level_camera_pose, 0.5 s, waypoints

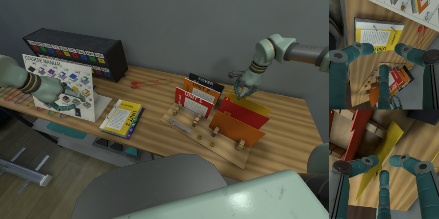R 376 487 469, 1 100 0, 57 -1 82, 22, tips 0 -19 147, 16 9 146, -16 10 147. L -365 418 374, 26 89 37, -46 -23 86, 40, tips 0 28 147, 24 -14 146, -24 -14 146. Base. Head -13 52. Camera 653, 0 79 61, 100 0 0
R594622367501600500557499582022t500500500i500500500m500500500 L409605343526589537454477586040t500500500i500500500m500500500 B500500500 E500500

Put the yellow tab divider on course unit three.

R594628367500600500557500582022m499500500 L409604343526589537454477586040i500500501m500500501
